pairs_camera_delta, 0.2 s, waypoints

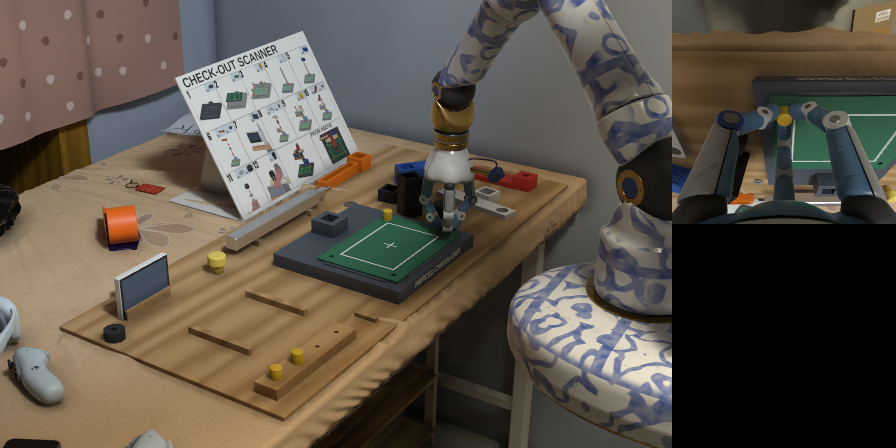R 197 0 1836, 0 91 42, -90 18 -39, 11, tips 0 -13 146, 12 7 146, -11 7 146. Base. Camera 829, -1 -91 -42

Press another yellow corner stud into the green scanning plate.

position x=+0 y=+7 z=+3 grip=-11 thumb thumb_x=+0 thumb_y=+18 thumb_z=-10 index index_x=-22 index_y=-13 index_z=-15 middle middle_x=+23 middle_y=-14 middle_z=-16
